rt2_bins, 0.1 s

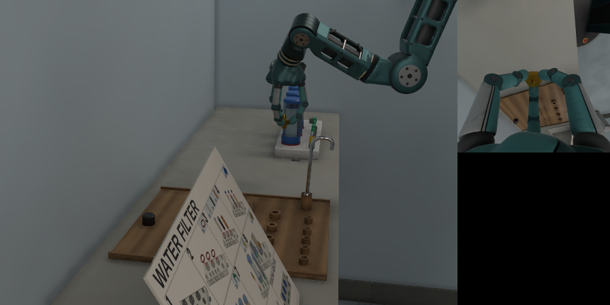R 444 94 167, -1 0 -100, -80 61 1, 21, tips 0 -19 152, 16 9 152, -16 9 152. Base. Camera -17 1489 554, 38 -87 -31, -91 -41 1

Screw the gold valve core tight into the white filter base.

0 131 107 136 128 128 121 245 128 128 128 128 128 128 128 128 128 128 128 128
